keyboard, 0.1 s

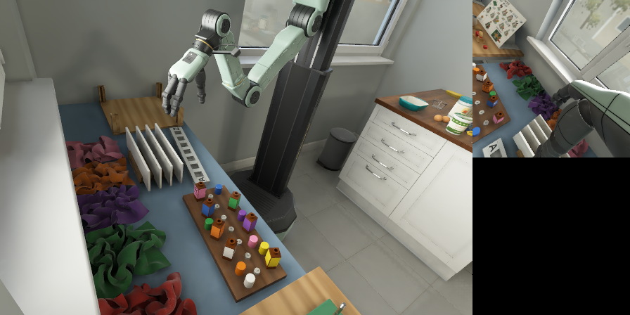R -92 386 781, 0 100 0, -59 0 -80, 115, tips 19 -13 147, 30 125 149, 8 126 150, -13 48 80. Base. Camera 709, 10 58 81, 99 -17 0

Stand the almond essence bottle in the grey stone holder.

B 19 0 2.6
